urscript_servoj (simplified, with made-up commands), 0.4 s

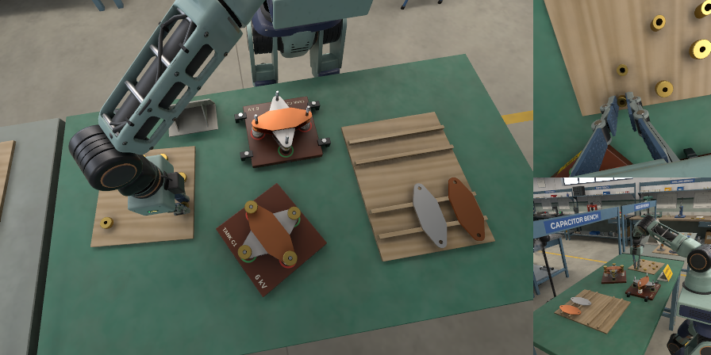R joints 20 68 -41 61 42 65 31, 529 -413 32, 0 0 -100, -100 1 0, 17. Torso joints 392. Base. Camera 696 -217 602, -33 3 -94, 17 98 -3
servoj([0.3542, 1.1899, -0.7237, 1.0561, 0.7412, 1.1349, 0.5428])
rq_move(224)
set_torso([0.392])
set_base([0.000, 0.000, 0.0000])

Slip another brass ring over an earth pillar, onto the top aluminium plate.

servoj([0.3484, 1.1606, -0.7309, 1.0607, 0.7277, 1.1581, 0.5485])
rq_move(255)
